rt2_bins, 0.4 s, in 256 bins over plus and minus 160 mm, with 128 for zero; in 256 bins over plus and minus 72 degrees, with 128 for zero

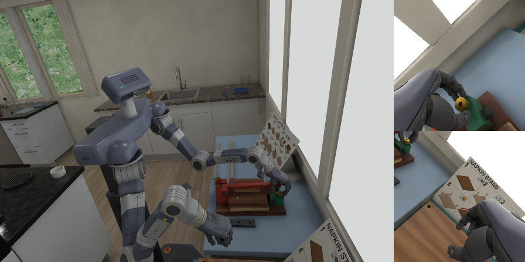R 413 -360 242, 0 0 -100, 99 17 0, 18, tips 15 24 125, 16 69 125, 7 44 74, -10 40 66, -22 39 59. L 675 21 100, 0 -1 -100, -99 11 0, 24, tips 17 -29 124, 24 -67 126, 6 -68 126, -10 -40 62, -21 -40 56. Base. Camera 487 -846 887, -18 88 -43, 98 13 -13

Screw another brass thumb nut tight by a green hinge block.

0 128 128 128 128 128 128 208 128 128 128 128 128 128 128 128 128 128 128 128 128 128 128 129 127 128 127 128 196 241 126 125 129 127 130 128 128 130 127 128 128 132 128 129 131 128 128 128
